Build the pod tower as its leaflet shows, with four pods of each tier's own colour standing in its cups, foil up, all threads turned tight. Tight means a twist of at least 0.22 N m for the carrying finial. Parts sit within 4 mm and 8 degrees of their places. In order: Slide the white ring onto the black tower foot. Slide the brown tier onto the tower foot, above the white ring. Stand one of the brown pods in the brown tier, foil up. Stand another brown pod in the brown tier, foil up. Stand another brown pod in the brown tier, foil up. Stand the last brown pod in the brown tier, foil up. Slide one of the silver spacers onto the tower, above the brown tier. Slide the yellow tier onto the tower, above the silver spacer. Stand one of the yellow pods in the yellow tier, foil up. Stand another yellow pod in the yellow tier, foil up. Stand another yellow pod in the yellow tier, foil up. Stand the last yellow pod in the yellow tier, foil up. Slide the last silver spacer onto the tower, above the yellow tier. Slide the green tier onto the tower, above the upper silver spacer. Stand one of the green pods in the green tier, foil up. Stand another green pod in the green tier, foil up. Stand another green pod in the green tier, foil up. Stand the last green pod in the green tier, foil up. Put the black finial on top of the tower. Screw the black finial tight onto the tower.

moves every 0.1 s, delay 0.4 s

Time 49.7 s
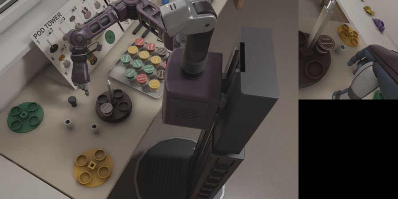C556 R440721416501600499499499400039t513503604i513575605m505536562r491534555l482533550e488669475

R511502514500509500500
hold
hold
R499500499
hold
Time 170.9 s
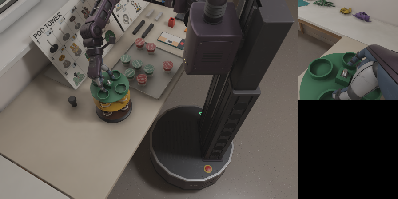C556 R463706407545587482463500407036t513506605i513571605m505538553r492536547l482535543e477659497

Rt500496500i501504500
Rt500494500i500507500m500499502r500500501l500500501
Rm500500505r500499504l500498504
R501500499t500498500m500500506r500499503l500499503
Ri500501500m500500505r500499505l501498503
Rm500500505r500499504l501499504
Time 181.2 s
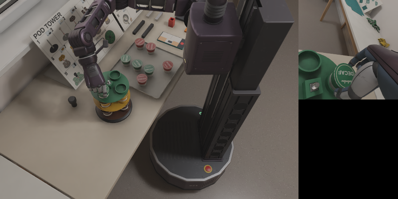C556 R459700394503600498539497408031t513508604i513566605m505538553r492535547l482535543e472658476

R504472508m500499504r500500502l501500501e503482509
R511472523500501501500r500500502e506482526
R518482540500503501500e510487544
R522498550500503500500l500500501e514495553
R523510552501503500500r500500501l500500501
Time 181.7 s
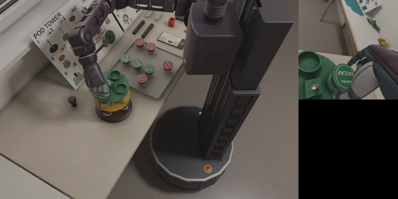C556 R459698395504600499539497408039t513504604i513575605m505537560r492534553l481533547e472656476

R523519552501503500500l500500502
R522521550501503500500
R523522551501503500500
R523523550501503500500e533510548
R522523550501503500500
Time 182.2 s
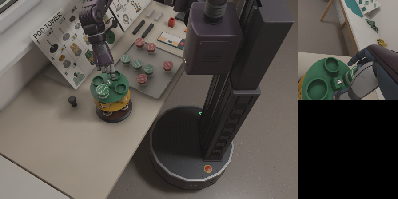C556 R467692413502600498536498407039t513504604i513575605m505536562r492534555l482533548e478651497

R522524549501503500500
R521527547501503500500
R520532544501503500500
R517538537501502500500
R514544530501502500500
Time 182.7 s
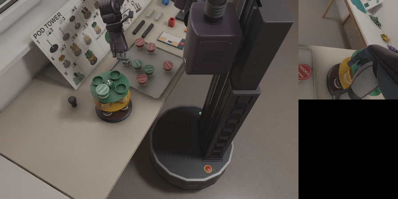C556 R477703439501600499530499405039t513504604i513575605m505536562r492534556l482533550e492657522

R508541518e517513509
R504534508e505508502
R501519501e500504500
hold
hold
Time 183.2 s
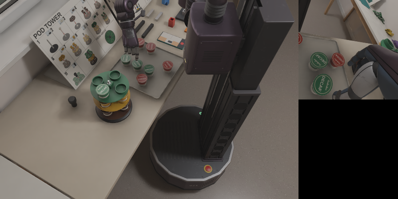C556 R486720460500600499526499403039t513504604i513575605m505536562r492534556l482533550e511666537

hold
hold
hold
R499500499
hold
hold
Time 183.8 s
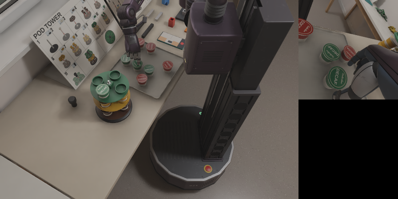C556 R487729462500600500525500403039t513504604i513575605m505536562r492534556l482533550e513669537

hold
R502506495
R502513493
R502517494
R501517497
R501514499
R500510499
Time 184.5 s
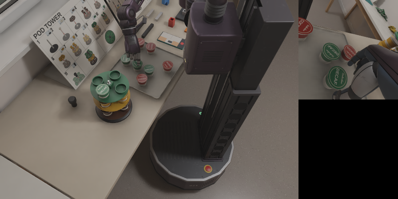C556 R487731461500600500525500403039t513504604i513575605m505536562r492534556l482533550e512669537

R500505499
hold
hold
hold
Rt500511500i500489500
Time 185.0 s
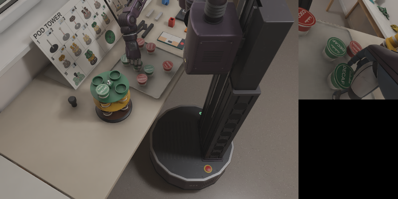C556 R487738460500600500525500403039t513504604i513575605m505536562r492534556l482533550e510672536

Rt500512500
Rt500511500i500489500
Rt500502500i500499500
Rt500502500i500495500r500500499
Rt501507499i501491499m500500497r500500498l500500498
R500493499t501509499i501489498r500500497l501500498
R500479498t501512498i501488498
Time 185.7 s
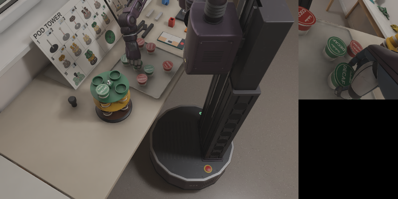C556 R487738460500600500525500403026t512512605i513566606m505536562r492534556l482533550e510672536

R499465495m500500497r500500498l501500498
R497455491500499500500r500500498
R493451485500498500500m500500497r500500498l500500498e488479494
R490452479500498500500
R487455472500497500500m500500497r500500498l500500498
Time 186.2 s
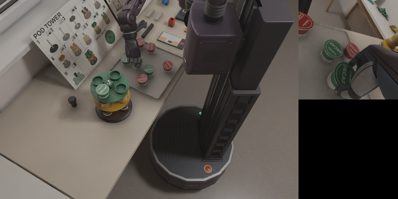C556 R487733460500600500525500403025t513513604i513564605m505536559r492534553l483533548e511671536

R485459467500497500500
R483462464500496500500
R483466462499496500500t500510499m500501498r500501498l500501498
R482468459499496500500e469482466
R481469458499496500500e471481463
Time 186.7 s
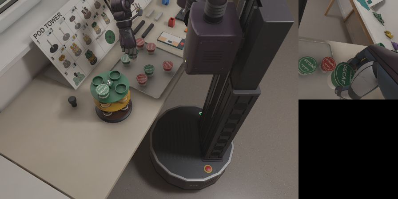C556 R483710450500600500529500404024t513513604i512564605m505537555r492533550l482533545e504662532

R481473457499496500500e473484460
R480478456499496500500r500501499l500501499e474490457
R483490462499497500500e480495464
R489505475500498500500
R496513488
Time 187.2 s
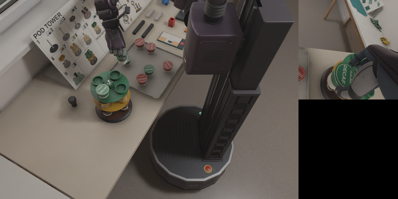C556 R474693431500600499535499406025t513513604i512564605m505538553r492534548l482534543e488653516

Rr499501499
R500503499499500501500
R501500499
hold
hold
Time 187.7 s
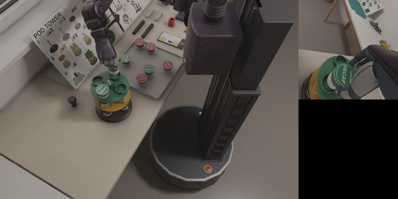C556 R467692418501600499539498408025t512513604i512564605m505538553r492535547l482535542e479651500

hold
hold
R502500499
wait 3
R501505499
R501510499501500499500
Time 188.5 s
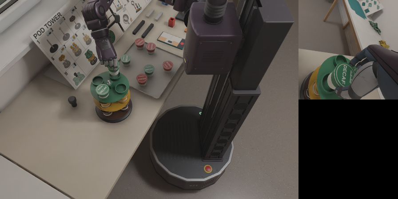C556 R468693418500600498539498408025t512513604i512564605m505538553r491536547l482535542e479652501

R500514499
R500514499
R500512499
R500509499
R501505499
R501502499
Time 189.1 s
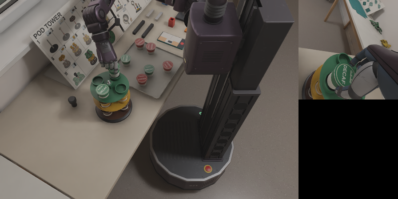C556 R468697418502600499539498408025t512513604i512564605m505538553r491536547l482535542e479654500

hold
hold
Rt500508499i501492499
Rt500503500i500497500
Rt500499500i500501500
Rt500497500i500503500
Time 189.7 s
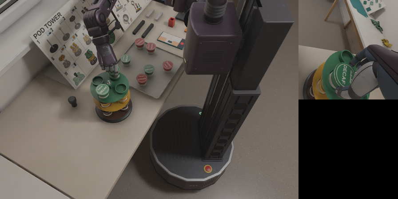C556 R467700418501600499539498408025t512513604i513564605m505538553r491536547l482535542e479656501

Rt500495500i500505500
Rt500491500i500510500m500499504r500499503l500499503
Rt500493500i500508500m500499506
Rt500496500i500504500m500499506r500498506l501498505
Rm500500505r500499503l500499502
Rm500500504
R501497499r500500502l500500501
R501484500r500499502
R504471502500499500500r500499502e503484502
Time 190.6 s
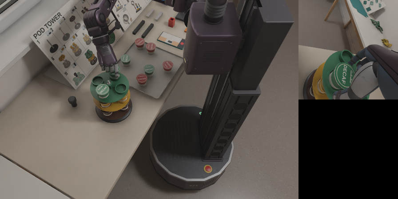C556 R467700418501600499539498408039t512504604i512575605m505536558r491534550l482534545e479656501

R514476513500495500500r500500502l501500501e508486512
R525492524501492500500l501500501
R532514532501490500500l500500501
R533529533500489500500l500500501
R532538533500489500500l500500501
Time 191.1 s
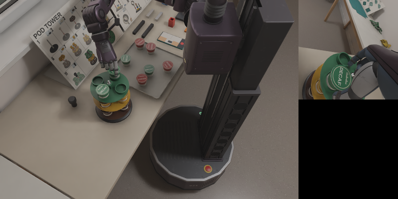C556 R468695419501600499539498408039t512504604i512574605m505536562r491533554l482533548e479653501

R532539532501490500500
R533539533501490500500e522518528
R533539533501489500500
R531539531500489501500
R528539528500491500500
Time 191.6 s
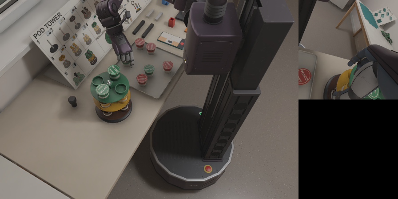C556 R481701433501600499554499416039t512504604i512574605m505536562r491534555l482533549e486658514

R521536521501493500500
R514530513501496500500
R506517505
R502507501
hold
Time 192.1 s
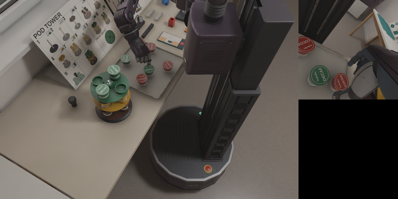C556 R496721450500600499567499426039t512504604i512574605m505536562r491534555l482533549e498668527

hold
hold
hold
R503506496
R505512494
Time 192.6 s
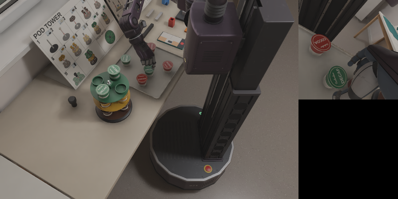C556 R500729453500600500570500429039t512504604i512574605m505536562r491534555l482533549e501672529

R504517495
R502516498
R501514499e499505498
R501510499e498502497
R500506499
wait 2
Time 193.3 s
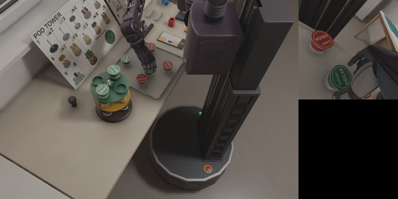C556 R501735452500600500570500429039t512504604i512574605m505536562r491534555l482533549e500675528

hold
Rt500512500i500488500
hold
Rt500511500i500489500
Rt500498500i500499500
Rt501502500i501495499
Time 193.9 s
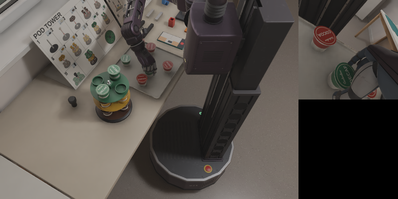C556 R501738452500600500570500429039t512504604i512574605m505536562r491534555l482533549e499676527

Rt501508499i501490498m500500497r500500498l501500498
R500491499t501511499
R500477498t501512499i501490499r500500497
R498462494500502500500t500512499m500500497l501500498
R495452489500505500500r500500498
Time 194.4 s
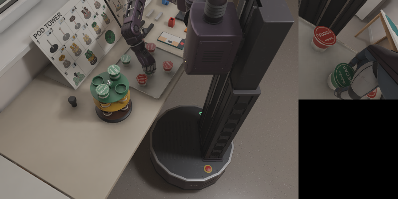C556 R501738452500600500570500429028t512510605i512565605m505536562r491534555l482533549e499676527

R491449483500509500500t500510499i501489499m500500497r500500498l500500498
R488449476500512500500e486473490
R485454469500515499500i501489498m500500497r500500498l500500498e483472485
R481457463499518499500
R479462460499520500500r500501498l500501498
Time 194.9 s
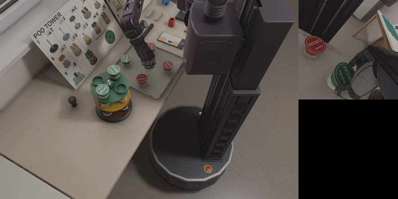C556 R500725450500600500568500427024t512513604i513564605m505536558r492533552l483533546e499670528

R479464459499521500500
R479467457499522500500m500501499r500501498
R478467457499522500500
R477469456500522501500e486467467
R478473458500521501500e489467466
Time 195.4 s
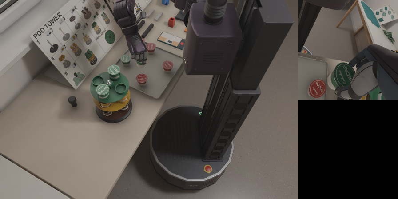C556 R492703435500600499546500411024t512513604i512563605m505536554r492533550l482533544e491657520

R479483458499521501500e491471465
R480497460499520500500
R484512469499516500500
R490522482499509501500
R496522494499504501500
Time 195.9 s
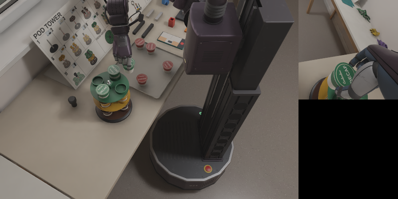C556 R481687414500600500511500401025t512513604i512563605m505537553r492534548l482534543e483642503

R500513499
hold
hold
hold
R500506500500500498500
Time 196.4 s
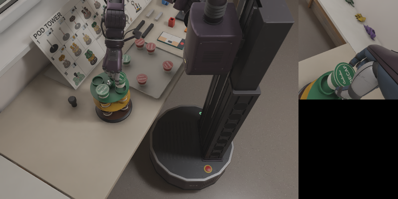C556 R474691402500600498489498401025t512513604i512563605m505537553r492534548l482534543e479639492

R500512500500500497500
R500515500500500497500
R500514500
R501512500
R501510500e499502499
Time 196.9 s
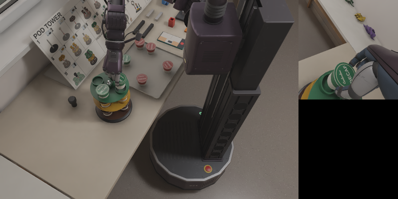C556 R475693402500600498488498401025t512513604i512563605m505537553r492534548l482534543e479640492

hold
hold
R501500499
hold
hold
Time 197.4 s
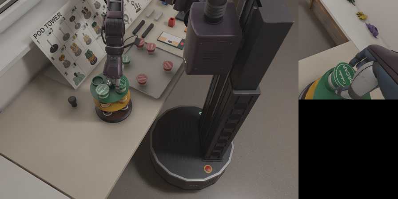C556 R474700402503600498488498401025t512513604i512563605m505537553r492534548l482534543e477644492

Rt501505500i501495500r500501500
Rt500501500i500500501r500500499
Rt500498500i500502500r500499500
Rt500496500i500504500r500499500
Rt500490500i500510500m500499502r500500502l500500501
Ri500510500m500500505r500500503
Rt500495500i500507500m500499506r500501504l500499504
Rm500499506r500500505
R501492500t500501500m500500504
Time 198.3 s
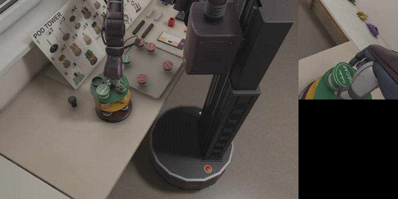C556 R474700402503600498488498401029t512510605i513566605m505537553r492534548l482534543e477644492

R501479500m500500503r500499504
R501467507r500500502l500500501
R501461519500499500500l500500501
R501469533500498500500l500500501
R500485545501497501500l501500502e520502542
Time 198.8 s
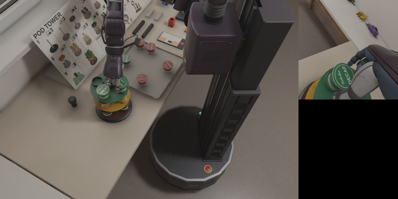C556 R474697403503600498488498401039t512504605i513575606m505536561r492534554l482533547e478643492

R500502551e522512545
R500513553501498500500e525518547
R501519552501497500500e526522543
R501522551501497500500e528523539
R500522549501497501500e530522536
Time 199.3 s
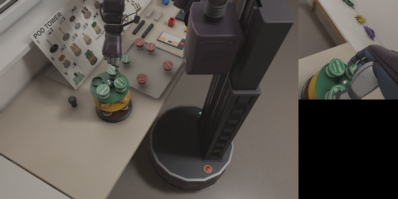C556 R474685417502600498491498400039t512504605i513575606m505536562r492534555l482533549e484640504

R500523550
R500525549501498501500
R501528547502497500500
R501532542
R500537538501498500500
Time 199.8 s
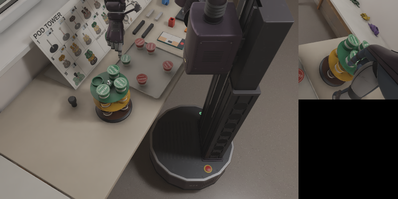C556 R474695443501600498495498400039t512504605i513575606m505536562r492534555l482533550e497650525

R500543530
R500547522501499501500
R500545513e504512502
R500537506e499508499
R500524501
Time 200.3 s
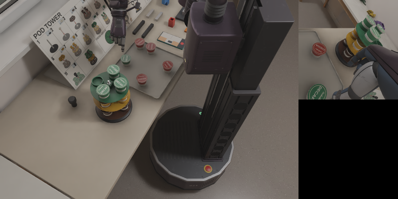C556 R474711465500600499499499400039t512504605i513575606m505536562r492534555l482533550e513661538

R501512499
R501503499
hold
hold
hold
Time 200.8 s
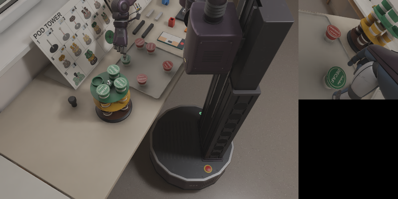C556 R474729470500600500499500400039t512504605i513575606m505536562r492534555l482533550e515667539

hold
R499506496
R499513493
R500517493
R500517496
R500514499
R500510500
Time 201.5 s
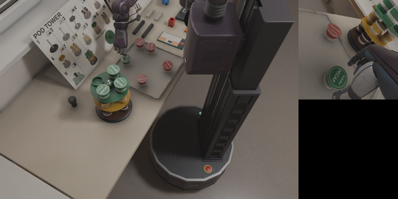C556 R473731469500600500499500400039t512504605i513575606m505536562r492534555l482533550e515667539

R501505499
hold
hold
hold
Rt500510500i500489500
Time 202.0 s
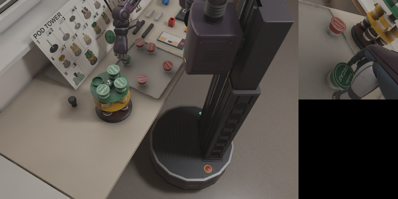C556 R473738468500600500499500400039t512504605i513575606m505536562r492534555l482533550e512670537

hold
Rt500510500i500490500
Rt500504500i500498500
Rt501500499i501496499
Rt501505499i501491498m500500498r500500498l500500498
Rt501507499i501489498m500500497
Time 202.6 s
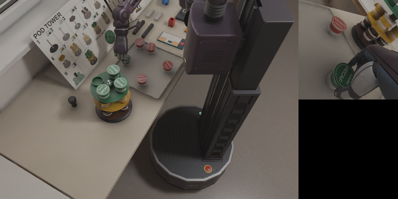C556 R473738468500600500499500400028t512511605i512566606m505536562r492534555l482533550e512670537

Rt501511499i501489499r500500497
R500491499m500500497l500500498
R500476499t500512499m500500497r500500498
R500460496t500511499r500500498l501500498
R498449493500501500500m500500497r500500498l501501498
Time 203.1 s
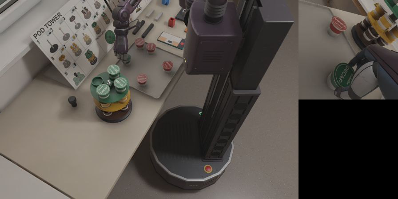C556 R473738468500600500499500400026t513511604i513563605m505536560r492534554l482533548e512670537

R495444486500502500500
R492444479500504500500i501489498m500500497r500500498l500500498
R489448470500505500500e479475487
R486454463500507500500
R484461457500508500500t501510499m500501499r499501498l500501499
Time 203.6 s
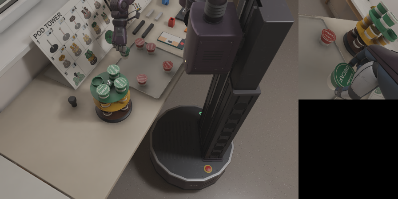C556 R473721467500600500498500400025t512512604i513563605m505536556r492534551l483534545e514666538

R482466453499509500500
R481470451499509500500e467476467
R481471449499509500500e468474462
R481473448500509500500e471473459
R481475448499510501500
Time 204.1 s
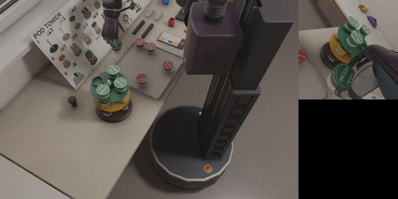C556 R466698450499600500487500401025t512512604i513563605m505537553r492534548l482534544e503655531

R480484447499510501500
R481499449499510501500
R485514459500508501500
R492525476
R497524491
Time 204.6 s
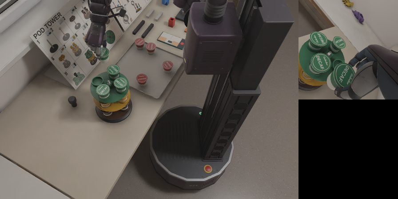C556 R456685425500600499471499404025t513512604i513563605m505537553r491535548l482535543e488642511

R500514499
hold
hold
hold
R500505498499501499500e500500500
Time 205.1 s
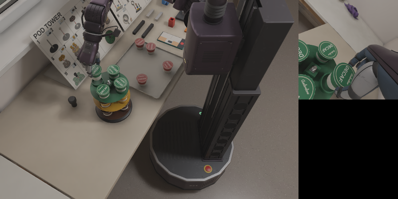C556 R451692411499600500463499407025t513512604i513563605m505537553r491535548l482535543e480642496

R500510497498501498500
R500514497
R501514498
R501512499
R501509499
R500505499
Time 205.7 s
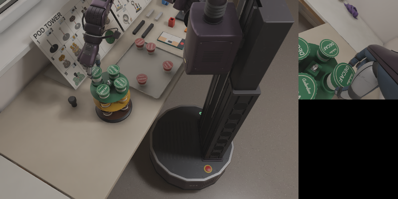C556 R451695411500600498462498407025t513512604i513563605m505537553r491535548l482535543e479643496

hold
hold
hold
Rt501505500i500495500
Rt500501500i500499500
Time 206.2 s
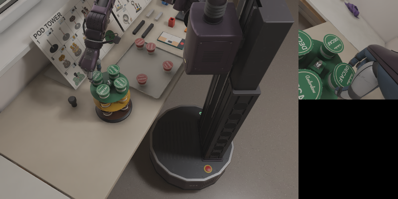C556 R451700410501600497462498407025t513512604i513563605m505537553r491535548l482535543e478647496

Rt500498500i500502500
Rt500496500i500504500
Rt500491500i500510500m500500502r500500502l500500501
Ri500510500m500500505r500498503l500499503
Rt500496500i500507500m500498506r500499505
Ri500502500m500499506r500500503l500499505
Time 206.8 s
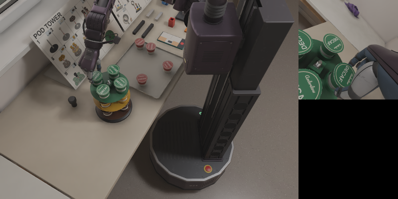C556 R451700410501600497462498407028t513510604i513565605m505537553r491535548l482535543e478647496

Rt500501500m500500505r500500503l500499503
Rl500499503
Rr500500502l500500501
Rl501500501
Rr500500502
